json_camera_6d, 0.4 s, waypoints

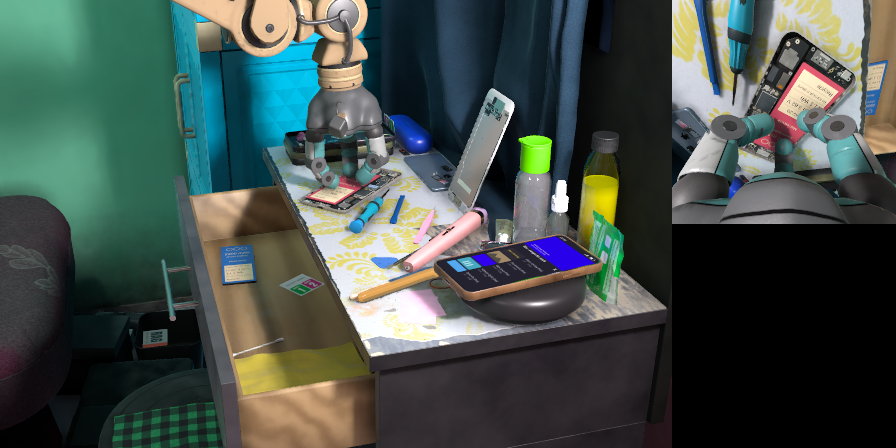R 18 -74 1220, 9 92 38, -83 -14 54, 30, tips 0 -23 117, 23 13 120, -23 13 120. Camera 1224, -3 -91 -42
{"arm": {"position": [0.018, -0.074, 1.220], "rotation": [-0.554, 0.365, -0.748, -0.828, -0.141, 0.543], "gripper": 0.030, "thumb": [0.000, -0.023, 0.117], "index": [0.023, 0.013, 0.120], "middle": [-0.023, 0.013, 0.120]}}

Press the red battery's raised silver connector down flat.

{"arm": {"position": [0.020, -0.064, 1.224], "rotation": [-0.554, 0.366, -0.748, -0.832, -0.225, 0.506], "gripper": 0.036, "thumb": [0.000, -0.027, 0.121], "index": [0.027, 0.015, 0.122], "middle": [-0.026, 0.015, 0.122]}}
